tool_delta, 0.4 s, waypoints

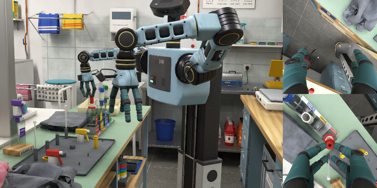R -298 353 2070, 10 99 6, 61 -2 -79, 15, tips 19 -15 131, 19 16 131, -19 10 129, -19 -12 130. L -45 236 1070, 0 100 0, -43 0 90, 112, tips 19 66 131, 19 -66 131, -19 -66 131, -19 66 131. Base. Camera 599, 0 16 99, 100 -2 0

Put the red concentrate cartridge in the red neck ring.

R499494530497497530485t500506498i500491497m500497499r500504499 L501500501 B500500500
